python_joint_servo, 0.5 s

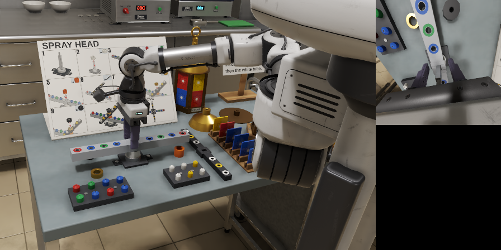R joints 63 102 -99 107 -81 77 -25, 717 -83 71, 0 1 -100, 93 -38 0, 48. Torso joints 635. Base. Camera 45 507 590, 56 -69 -46, -75 -66 9
arm.servo_j([1.095, 1.778, -1.731, 1.870, -1.408, 1.352, -0.441])
arm.gripper.move(0.048)
torso.move(0.635)
base.move(0.000, 0.000, 0.000)

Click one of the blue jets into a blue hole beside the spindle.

arm.servo_j([1.056, 1.832, -1.675, 2.015, -1.368, 1.360, -0.257])
arm.gripper.move(0.027)
